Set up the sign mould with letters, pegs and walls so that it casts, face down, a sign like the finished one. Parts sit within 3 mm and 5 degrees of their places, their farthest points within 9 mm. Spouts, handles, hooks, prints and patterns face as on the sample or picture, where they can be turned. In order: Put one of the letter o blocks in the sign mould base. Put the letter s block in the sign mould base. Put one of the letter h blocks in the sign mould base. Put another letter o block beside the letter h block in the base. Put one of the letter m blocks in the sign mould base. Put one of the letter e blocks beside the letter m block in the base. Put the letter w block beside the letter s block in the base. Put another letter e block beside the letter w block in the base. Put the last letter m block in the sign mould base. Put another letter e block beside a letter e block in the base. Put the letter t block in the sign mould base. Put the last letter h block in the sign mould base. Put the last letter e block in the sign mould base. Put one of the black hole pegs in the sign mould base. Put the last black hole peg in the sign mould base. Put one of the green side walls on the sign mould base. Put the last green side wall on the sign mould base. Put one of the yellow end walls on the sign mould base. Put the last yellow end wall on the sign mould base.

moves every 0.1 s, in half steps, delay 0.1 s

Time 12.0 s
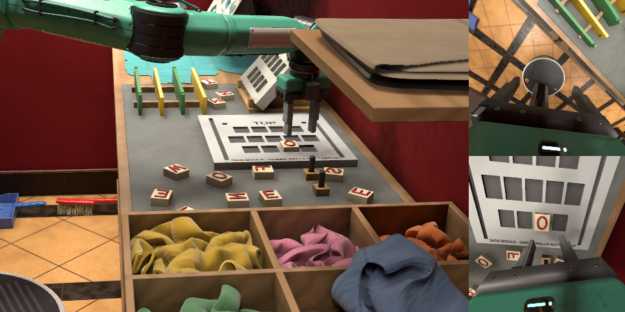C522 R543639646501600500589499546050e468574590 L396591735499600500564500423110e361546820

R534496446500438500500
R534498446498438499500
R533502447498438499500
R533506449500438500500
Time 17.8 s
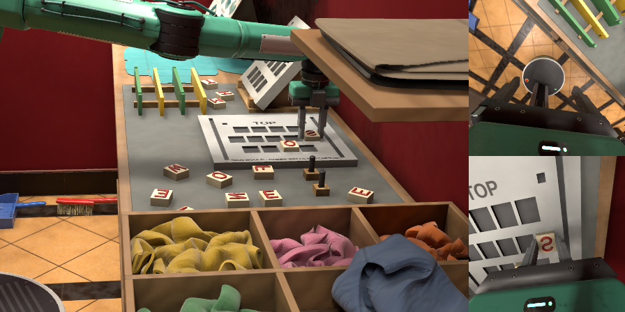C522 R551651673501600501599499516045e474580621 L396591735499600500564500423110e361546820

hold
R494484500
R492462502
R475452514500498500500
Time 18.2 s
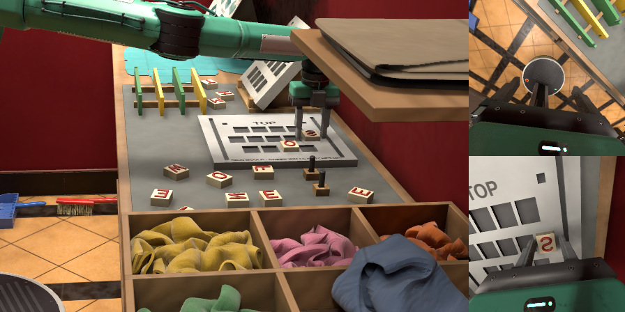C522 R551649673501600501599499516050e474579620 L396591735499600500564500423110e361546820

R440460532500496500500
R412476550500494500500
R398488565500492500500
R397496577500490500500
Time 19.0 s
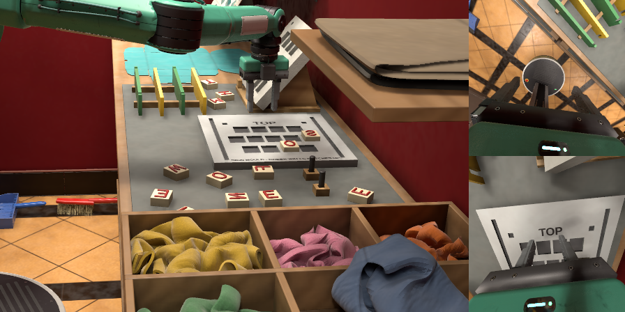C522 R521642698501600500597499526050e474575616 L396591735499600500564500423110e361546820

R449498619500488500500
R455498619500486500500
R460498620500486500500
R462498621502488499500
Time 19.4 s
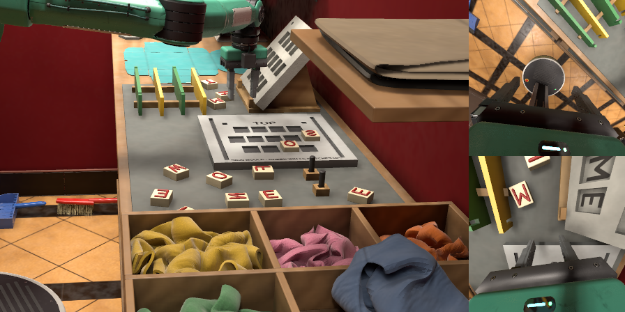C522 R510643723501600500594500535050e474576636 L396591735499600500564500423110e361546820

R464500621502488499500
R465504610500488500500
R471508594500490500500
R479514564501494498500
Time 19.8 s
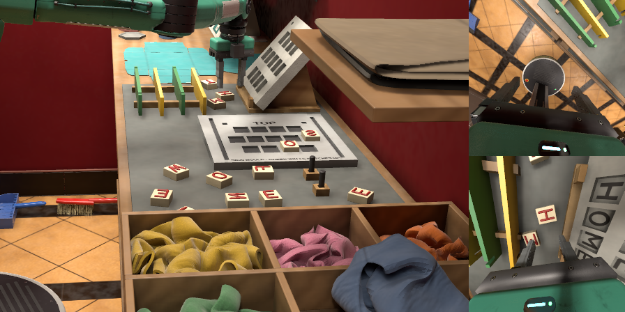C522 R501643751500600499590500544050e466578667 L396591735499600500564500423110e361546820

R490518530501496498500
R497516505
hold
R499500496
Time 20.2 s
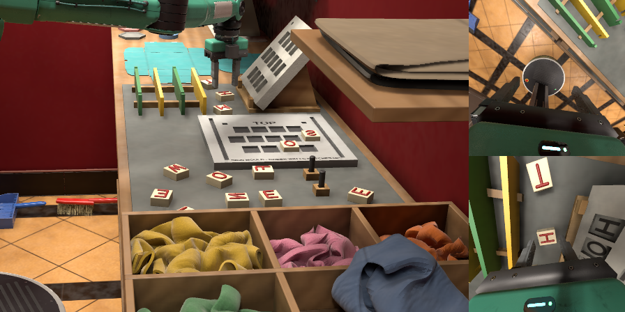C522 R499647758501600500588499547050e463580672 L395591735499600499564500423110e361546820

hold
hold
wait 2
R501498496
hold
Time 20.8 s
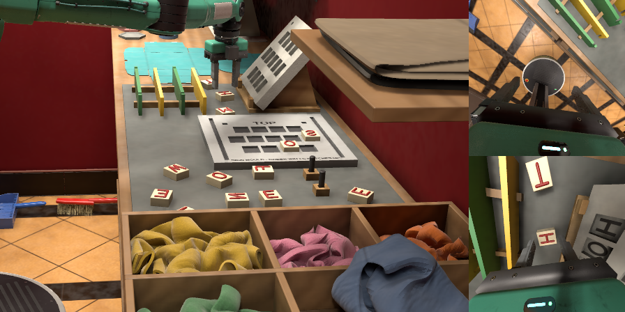C522 R499647758501600500588499547050e464580671 L395591735499600499564500423110e361546820

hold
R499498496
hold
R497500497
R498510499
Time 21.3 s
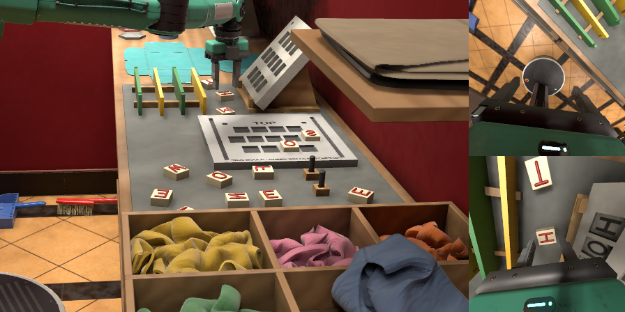C522 R500647757501600500588499547050e464580671 L395591735499600499564500423110e361546820

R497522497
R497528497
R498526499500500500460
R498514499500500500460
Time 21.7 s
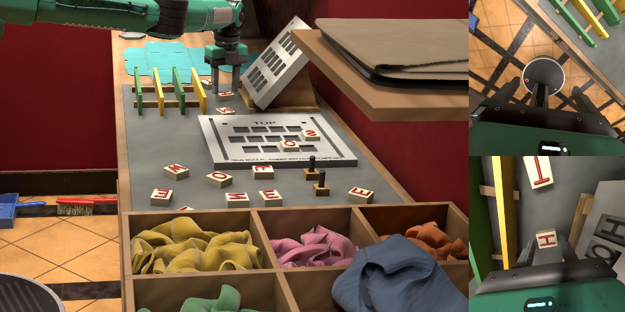C522 R500652757501600500588499547050e463583672 L395591735499600499564500423110e361546820

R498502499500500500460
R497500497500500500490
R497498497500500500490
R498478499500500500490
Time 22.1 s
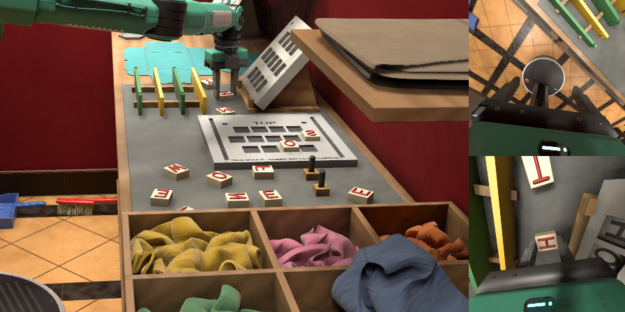C522 R499653757501600500588499547041e463583672 L395591735499600499564500423110e361546820

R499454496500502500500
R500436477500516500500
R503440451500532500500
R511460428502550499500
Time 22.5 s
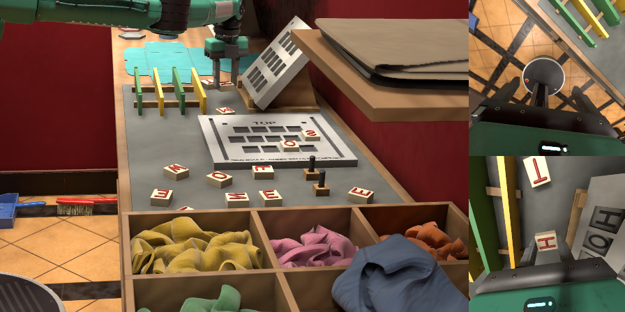C522 R500644754501600500592499539041e465579669 L395591736499600499564500423110e361546820

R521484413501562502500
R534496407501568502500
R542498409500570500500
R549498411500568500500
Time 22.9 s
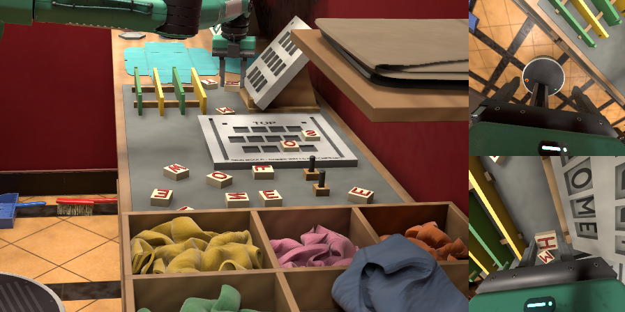C522 R505641736501600500600499494041e472576651 L396591735499600499564500423110e361546820

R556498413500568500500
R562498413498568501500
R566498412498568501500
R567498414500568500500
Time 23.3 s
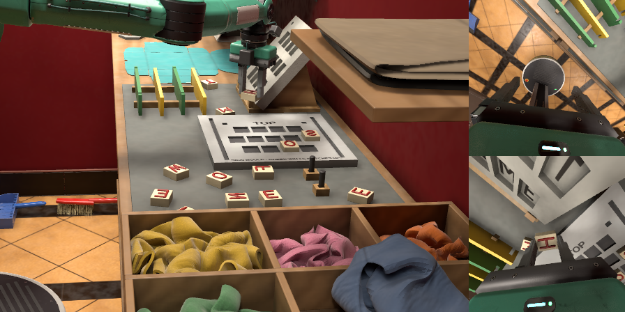C522 R518641718500600500584499446041e474576636 L396591735499600499564500423110e361546820

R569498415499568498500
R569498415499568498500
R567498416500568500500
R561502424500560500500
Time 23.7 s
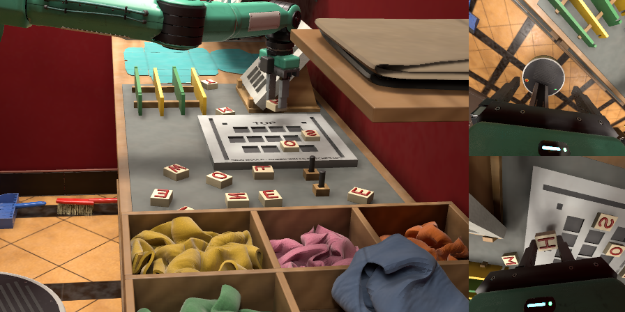C522 R534641699501600500547500412041e474576627 L396591735499600500564500423110e361546820

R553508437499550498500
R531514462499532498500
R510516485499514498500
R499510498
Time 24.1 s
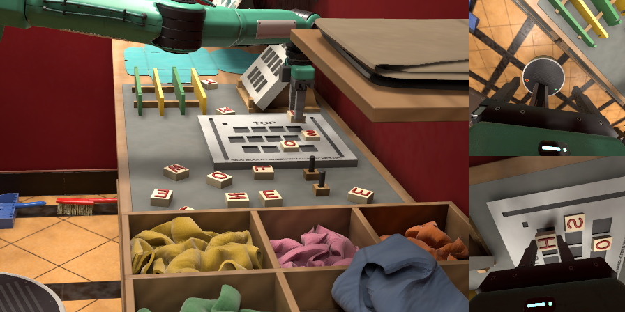C522 R543643688500600500517500401041e474577624 L396591735499600500564500423110e361546820

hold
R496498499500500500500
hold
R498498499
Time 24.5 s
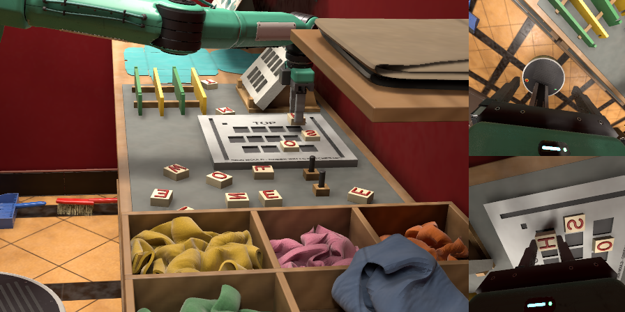C522 R543645688501600500516500401041e474578624 L396591735499600500564500423110e361546820

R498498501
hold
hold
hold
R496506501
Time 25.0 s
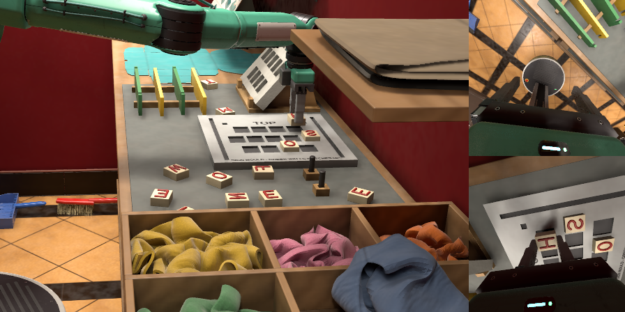C522 R543645688501600500516500401041e474578625 L396591735499600500564500423110e361546820

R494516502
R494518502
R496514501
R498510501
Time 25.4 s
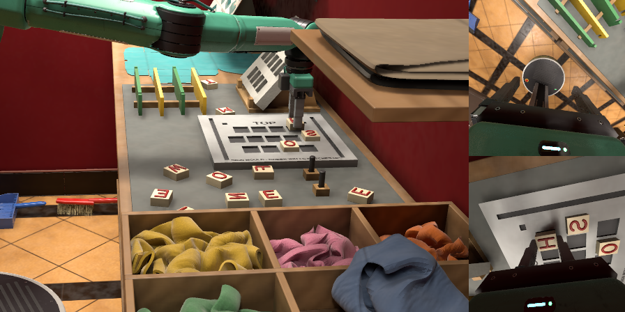C522 R543648689501600500516500401041e474580625 L396591735499600500564500423110e361546820

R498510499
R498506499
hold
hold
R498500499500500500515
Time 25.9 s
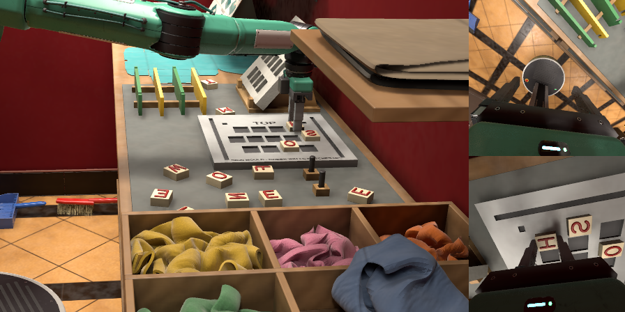C522 R543650689501600500516500401041e474581626 L396591735499600500564500423110e361546820

hold
hold
hold
R495484497
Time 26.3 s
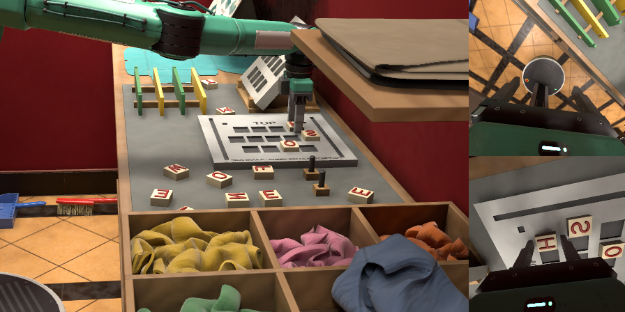C522 R543651688501600500516500401056e474581626 L396591735499600500564500423110e361546820

R494462493500498500500
R482454474500492500500
R465462443500484500500
R450478412500478500500e486484387
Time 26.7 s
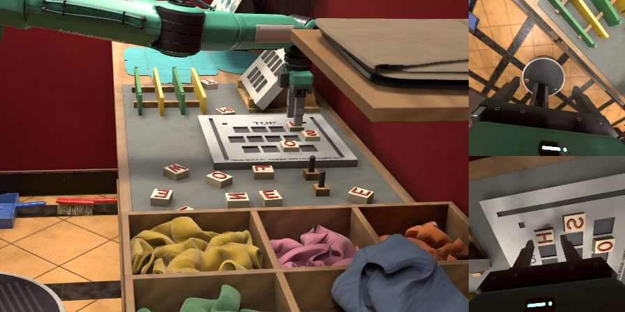C522 R541644685501600500520499402056e474577615 L396591735499600499564500423110e361546820

R440488394502474499500e479486375
R437494389500472500500e465488373
R434498388500470500500e459490381
R435498390501470502500
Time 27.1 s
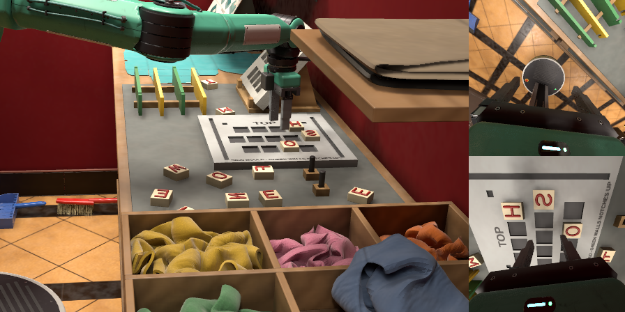C522 R530642665502600500536499407056e469575594 L396591735499600500564500423110e361546820

R434498388499472502500
R435498390499472502500
R435498390500470500500
R435496390500470500500
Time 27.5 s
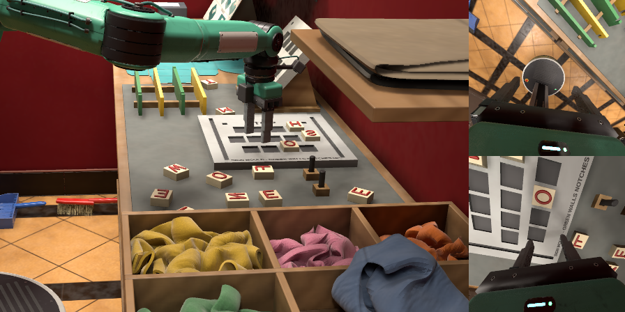C522 R515642639501600500558500418056e453572564 L396591735499600500564500423110e361546820

R435496390498472501500
R442502400499474502500
R451508416501478502500
R464514442500484500500
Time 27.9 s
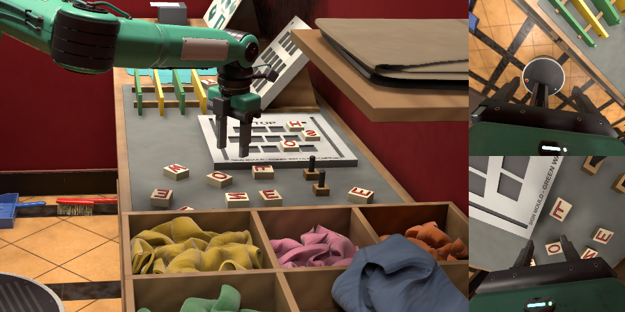C522 R504643618501600500572499430056e440569551 L396591735499600500564500423110e361546821

R481518470
R493516492
hold
hold
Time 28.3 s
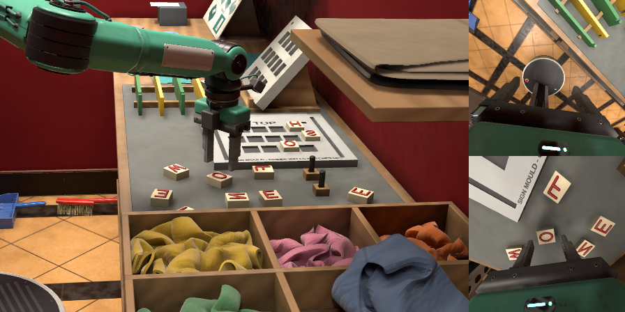C522 R499646610501600500576499435056e434568546 L396591735499600500564500423110e361546821

hold
hold
hold
R497498503
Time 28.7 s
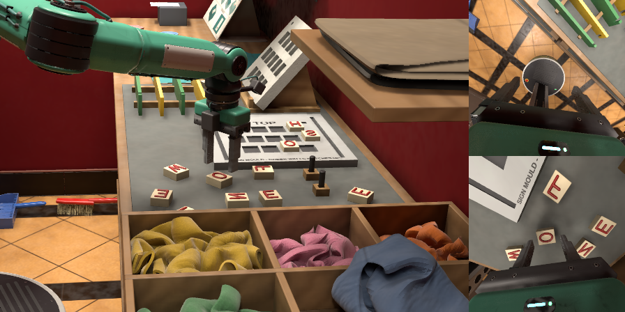C522 R499647610501600500576499435056e434568546 L396591735499600500564500423110e361546821

hold
R497496503
hold
hold
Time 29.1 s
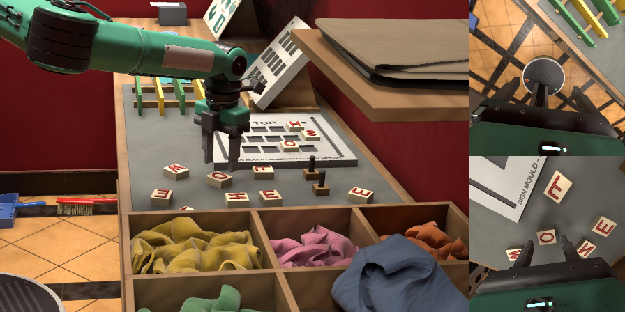C522 R499647611501600500576499435056e434568546 L396591735499600500564500423110e361546821

hold
R496514501
R496528499
R496532499
R496526501500498500460
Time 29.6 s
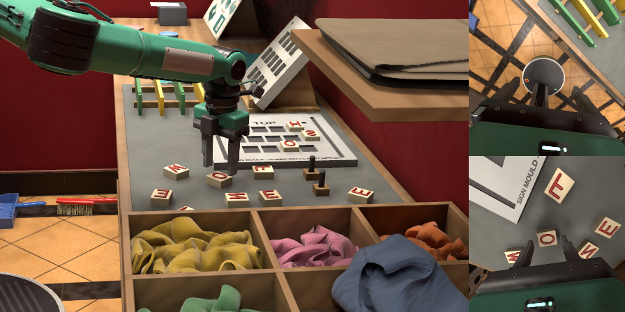C522 R499650611501600500576499435056e435569546 L396591735499600500564500423110e361546821

R496516501500498500460
R498504501500500500460
R498498499500500500490
R498494499500500500490
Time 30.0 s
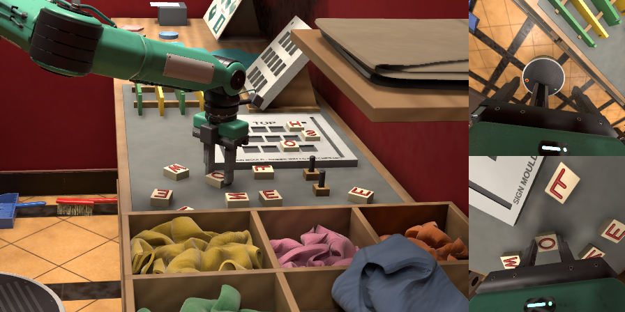C522 R499654611501600500577500436041e435570547 L396591735499600500564500423110e361546821

R498474501500500500490
R500452506500502500500
R507440525499506498500
R518442547500512500500
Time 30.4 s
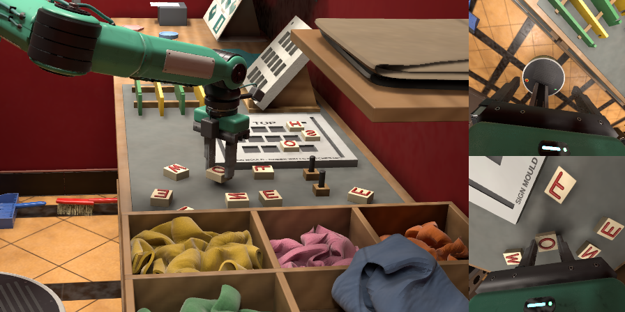C522 R499649611501600500576500435041e435569546 L396591735499600500564500423110e361546820

R532458576500520500500e560504549
R543480600500526500500
R547492613500528500500
R546498618500530500500
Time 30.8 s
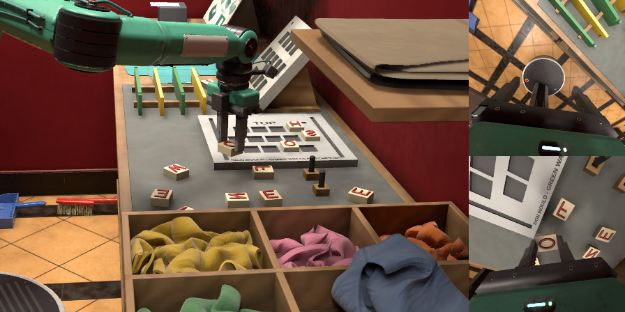C522 R506640626501600500567500426041e445570556 L396591735499600500564500423110e361546821

R546498618499532498500
R548498617499532498500
R548498617501530498500
R548498617501530498500e557506617
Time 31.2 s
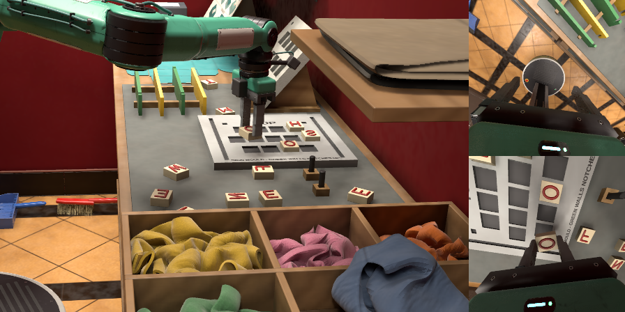C522 R517641651500600500548500412041e461574576 L396591735499600500564500423110e361546820

R548498617499530498500
R547498611500530500500
R539502599502526499500
R531508578501520498500
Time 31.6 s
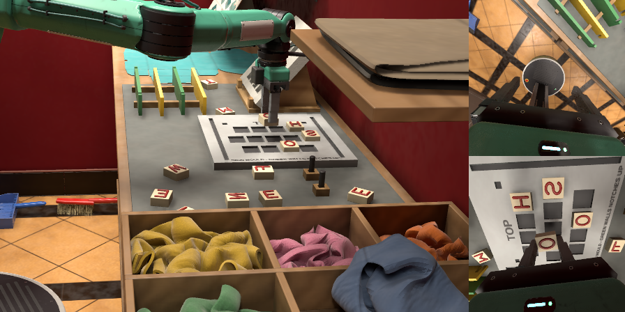C522 R527641676500600500527500404041e471575601 L396591735499600500564500423110e361546820

R517516545499512498500
R507518517
R500512500
hold
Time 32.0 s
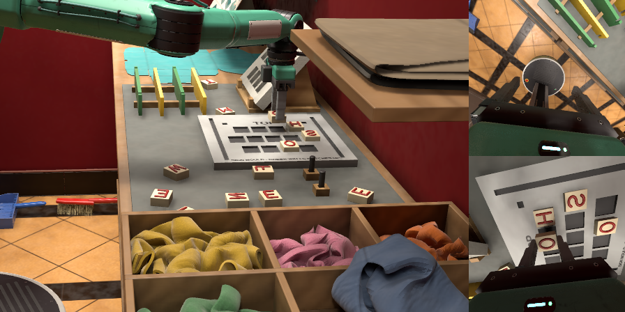C522 R532644688500600499517499401041e474577614 L396591735499600500564500423110e361546820

hold
hold
hold
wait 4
R498508499501502498500
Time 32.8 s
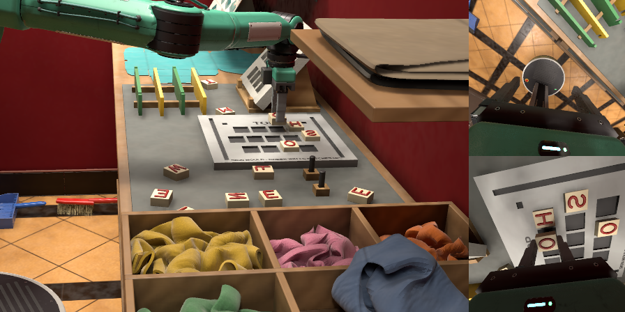C522 R532645687500600500517500401041e474578614 L396591735499600500564500423110e361546820

R499516498
R499518498
R499514498
R498512499
